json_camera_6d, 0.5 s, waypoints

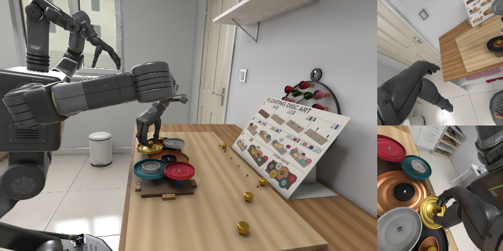R -150 61 788, -7 96 28, -60 18 -78, 30, tips 15 24 124, 23 70 125, 7 69 125, -10 40 66, -21 39 59. L -413 -297 1020, -7 96 27, -89 7 -46, 96, tips 15 12 123, 21 -106 124, 4 -106 125, -13 -107 122, -28 -104 102. Base. Camera 372, 7 -96 -27
{"right": {"position": [-0.150, 0.061, 0.788], "rotation": [0.794, 0.228, -0.564, -0.603, 0.181, -0.777], "gripper": 0.030, "thumb": [0.015, 0.024, 0.124], "index": [0.023, 0.070, 0.125], "middle": [0.007, 0.069, 0.125], "ring": [-0.010, 0.040, 0.066], "little": [-0.021, 0.039, 0.059]}, "left": {"position": [-0.413, -0.297, 1.020], "rotation": [0.460, 0.271, -0.846, -0.885, 0.068, -0.460], "gripper": 0.096, "thumb": [0.015, 0.012, 0.123], "index": [0.021, -0.106, 0.124], "middle": [0.004, -0.106, 0.125], "ring": [-0.013, -0.107, 0.122], "little": [-0.028, -0.104, 0.102]}, "base": [0.000, 0.000, 0.000]}

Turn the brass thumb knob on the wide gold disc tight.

{"right": {"position": [-0.150, 0.062, 0.788], "rotation": [0.997, 0.062, 0.041, 0.023, 0.278, -0.960], "gripper": 0.030, "thumb": [0.016, 0.024, 0.124], "index": [0.023, 0.069, 0.125], "middle": [0.007, 0.069, 0.125], "ring": [-0.010, 0.040, 0.066], "little": [-0.021, 0.040, 0.058]}, "left": {"position": [-0.413, -0.297, 1.020], "rotation": [0.460, 0.275, -0.844, -0.885, 0.067, -0.460], "gripper": 0.096, "thumb": [0.015, 0.012, 0.123], "index": [0.021, -0.106, 0.124], "middle": [0.004, -0.106, 0.125], "ring": [-0.013, -0.107, 0.122], "little": [-0.028, -0.104, 0.102]}, "base": [0.001, 0.000, 0.000]}
